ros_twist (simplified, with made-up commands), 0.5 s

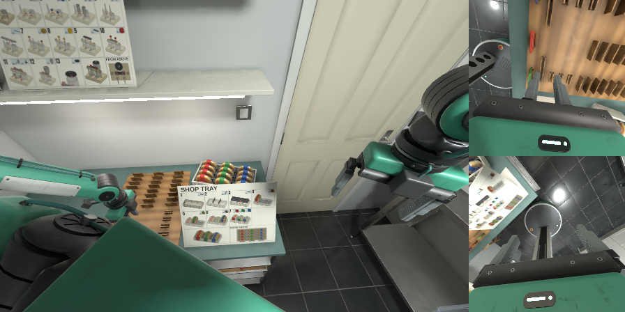R 403 -130 524, 0 0 -100, 0 -100 0, 110. L 221 548 175, 0 0 -100, 88 48 0, 26. Base. Head 26 43. Camera 128 38 811, 66 32 -68, 44 -90 0

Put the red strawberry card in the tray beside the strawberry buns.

right_twist: {linear: {x: 0.000, y: 0.000, z: 0.000}, angular: {x: 0.00, y: 0.00, z: 0.00}}
right_gripper: {position: 0.110}
left_twist: {linear: {x: -0.116, y: 0.025, z: -0.092}, angular: {x: 0.00, y: 0.00, z: 0.04}}
left_gripper: {position: 0.026}
cmd_vel: {linear: {x: 0.000, y: 0.000}, angular: {z: 0.000}}
head: {pan: 0.00, tilt: 0.00}
